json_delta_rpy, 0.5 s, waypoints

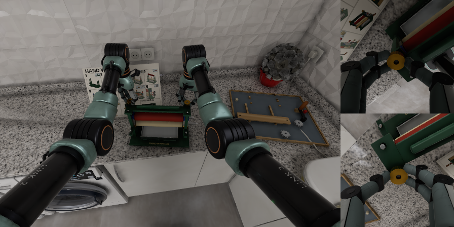R 658 -80 235, 1 0 -100, 46 89 1, 20, tips 0 -19 145, 12 18 146, -12 19 146. L 669 190 235, 0 0 -100, -68 -73 0, 20, tips 0 19 145, 12 -20 147, -12 -17 146. Base. Head 0 49. Camera 133 1 757, 66 0 -75, 0 -100 0

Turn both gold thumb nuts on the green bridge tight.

{"right": {"position": {"x": 1.1, "y": 0.5, "z": 0.8}, "rotation": {"roll": -0.2, "pitch": 0.2, "yaw": -61.0}, "grip": 0.04, "thumb": {"thumb_x": 0.0, "thumb_y": 16.0, "thumb_z": -6.0}, "index": {"index_x": 0.0, "index_y": -12.0, "index_z": -3.9}, "middle": {"middle_x": 0.0, "middle_y": -13.0, "middle_z": -4.0}}, "left": {"position": {"x": 1.2, "y": 0.1, "z": 0.3}, "rotation": {"roll": 0.0, "pitch": -0.1, "yaw": -60.9}, "grip": 0.04, "thumb": {"thumb_x": 0.0, "thumb_y": -7.6, "thumb_z": -2.9}, "index": {"index_x": 0.0, "index_y": 7.3, "index_z": -2.1}, "middle": {"middle_x": 0.0, "middle_y": 4.2, "middle_z": -2.0}}, "base": {"forward": 0.2, "left": -0.1, "turn_left": 0.0}, "head": {"pan": -0.1, "tilt": -0.1}}
